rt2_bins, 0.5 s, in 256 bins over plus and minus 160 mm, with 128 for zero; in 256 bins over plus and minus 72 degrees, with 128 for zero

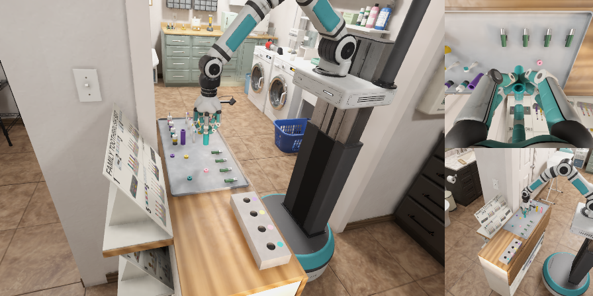R 625 15 157, 0 0 -100, 85 52 0, 17, tips 0 -16 146, 16 -5 146, 10 14 146, -10 14 147, -16 -5 146. Base. Camera 933 850 632, -36 -77 -53, -93 37 9

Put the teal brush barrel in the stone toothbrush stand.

0 121 224 129 128 128 128 251 128 128 128 129 129 129 129 128 128 127 127 128 127 129 128 128 128 128
